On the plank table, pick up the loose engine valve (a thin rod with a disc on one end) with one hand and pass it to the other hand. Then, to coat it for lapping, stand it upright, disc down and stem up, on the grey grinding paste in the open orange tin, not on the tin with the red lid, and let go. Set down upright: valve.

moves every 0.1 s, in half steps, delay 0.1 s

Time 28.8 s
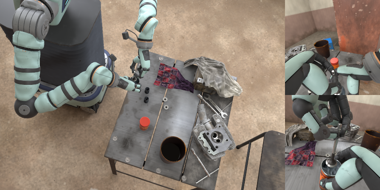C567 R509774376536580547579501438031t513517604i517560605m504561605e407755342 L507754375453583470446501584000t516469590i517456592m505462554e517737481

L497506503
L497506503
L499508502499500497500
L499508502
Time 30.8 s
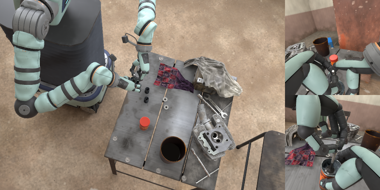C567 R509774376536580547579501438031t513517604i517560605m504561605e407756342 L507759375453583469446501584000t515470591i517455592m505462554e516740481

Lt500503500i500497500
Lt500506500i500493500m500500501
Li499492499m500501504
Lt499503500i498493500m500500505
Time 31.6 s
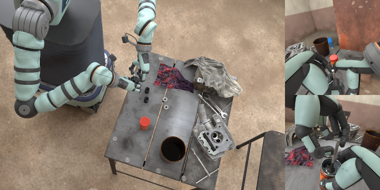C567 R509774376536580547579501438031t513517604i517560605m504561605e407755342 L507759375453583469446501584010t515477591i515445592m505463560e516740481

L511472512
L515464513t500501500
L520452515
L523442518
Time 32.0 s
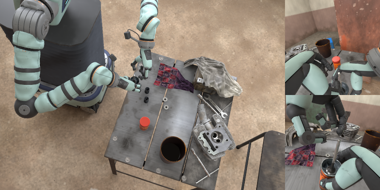C567 R509774376536580547579501438031t513517604i517560605m504561605e407755342 L510754377454583469446501584017t514481591i514441592m505463562e518737483

L522444518
Rt502516496i500490497 L516452516
L511464512
L506474508
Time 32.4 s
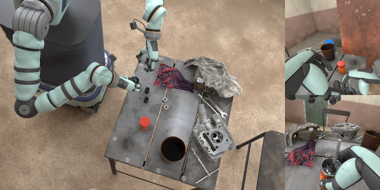C567 R509774376536580547579501438031t513517604i518560605m504561605e407755342 L515743380454583469446501584017t514481591i514440592m505463562e522731484

L503484505
hold
hold
R498492493497500501500
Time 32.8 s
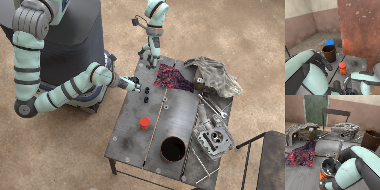C567 R509774376536580547579501438031t513517604i518559605m504561605e407755342 L516740381454583469446501584017t514481591i514440592m505463562e523729485

R497488482494502504500
R495488475494504504500
R495488471494504504500
R493486464494504504500
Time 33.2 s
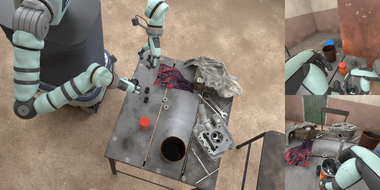C567 R508773373535582544578501437031t513517604i518559605m504561605e407753340 L516740381454583469446501584017t514481591i514440592m505463562e523729485

R493484458494506504500
R492482447494506504500
R490482440496508505500
R489482431497510503500
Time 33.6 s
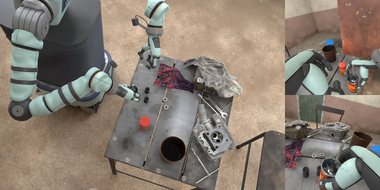C567 R507771363533585540575501434031t513517604i518559605m504561605e405746336 L516740381453583469446501584017t514481591i514440592m505463562e523729485

R487482424497510501500
R486484422500512500500
R487486418500512500500
R488490416498514499500
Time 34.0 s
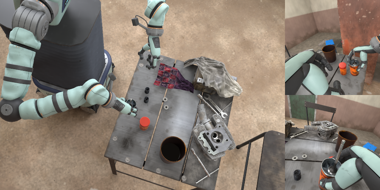C567 R505768346535586537570502429031t514517604i518559605m504561605e399739333 L516740381453583469446501584017t514481591i514440592m505463562e523729485

R485494417498516499500
R485500419498516499500
R486506420498518499500
R488514427500518500500
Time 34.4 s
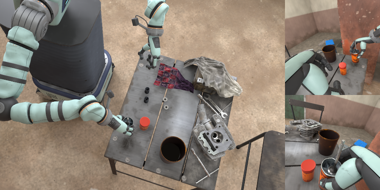C567 R502767327539586533562502421031t514517604i518559605m504561605e395735333 L516740381453583469446501584017t514481591i514440592m505463562e523729485

R490524436500518500500
R492532449498520499500
R491536463497518501500
R493536477497516501500
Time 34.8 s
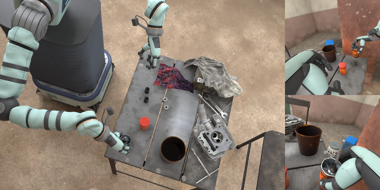C567 R500773311544586527550502414031t514517604i518559605m504561605e395737334 L516740381454583469446501584017t514481591i514440592m505463562e523729485

R496534486498514499500
R498530493500512500500
R499524497500508500500
R498518499500506500500
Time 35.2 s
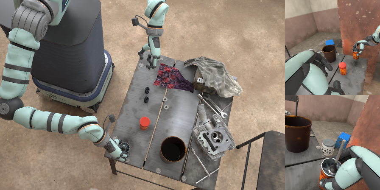C567 R499782307546586522541502409031t514517604i518559605m504561605e397744336 L516740381454583469446501584017t514481591i514440592m505463562e523729485

R497512501500504500500
Rm500492497
R499496504
hold
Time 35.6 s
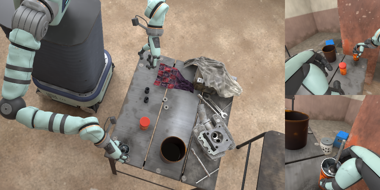C567 R499785306546586521538502408031t514517604i518559605m504561605e397746338 L516740381454583469446501584017t514481591i514440592m505463562e523729485

hold
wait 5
R497496501t500517496i499491498
R497500501
R499500502498502499500
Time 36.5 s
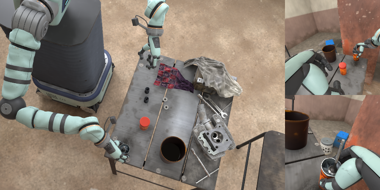C567 R499785306546586521538502408031t514516604i518559605m503560605e397746338 L516740381453583469446501584017t514481591i514440592m505463562e523729485

R499500502
R499500502
R497500501
R497500501
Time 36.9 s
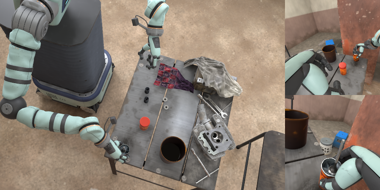C567 R499786306547586520537501407031t514516604i518559605m503560605e397747338 L516740381454583469446501584017t514481591i514440592m505463562e523729485

R499500502501500498500t499512498i500493499m501495499
R499500502t500504500i500498500m500498500
Rt500499500i500501500m500501500
Rt500499500i500502500
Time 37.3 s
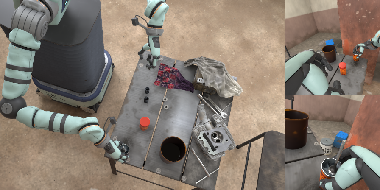C567 R499787306547586520537501407032t514516605i518559605m503560605e397748339 L516740381454583469446501584017t514481591i514440592m505463562e523729485

Rt500499500i500503500m500502500
Rt500498500i500503500m500503500
Rt500495500i500506500m500506500
Rt499489499i500511500m500511500
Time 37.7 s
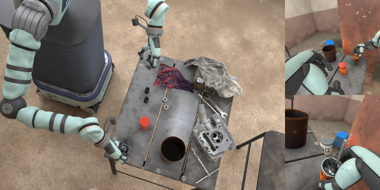C567 R499787306547586520537501407036t514513605i518562605m503563605e397748339 L516740381453583469446501584017t514481591i514440592m505463562e523729485

Rt499491500i500511500m500510500
R499496502t499495500
hold
hold
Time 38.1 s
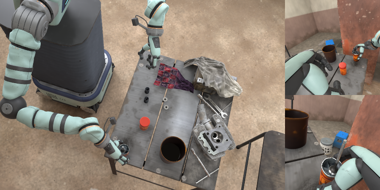C567 R499787306547586520537501407057t513504604i518573605m503573605e397748339 L516740381454583469446501584017t514481591i514440592m505463562e523729485

R497494501t500498500i500503500m500503500
R492484499t500497500i500503500m500504500
R486474498i500503500
R478460495
R468446496
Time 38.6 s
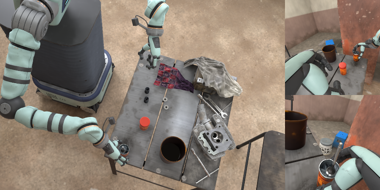C567 R498785306547586520537501407063t512502605i518577605m503577605e396746338 L516740381453583469446501584017t514481591i514440592m505463562e523729485

R451434503
R439430514
R437442524
R444458530
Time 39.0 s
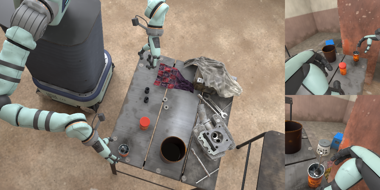C567 R488772306547586520537501407064t512501605i518578605m503578605e385736337 L516740381453583469446501584017t514481591i514440592m505463562e523729485

R460472527
R475484519
R486492510
hold
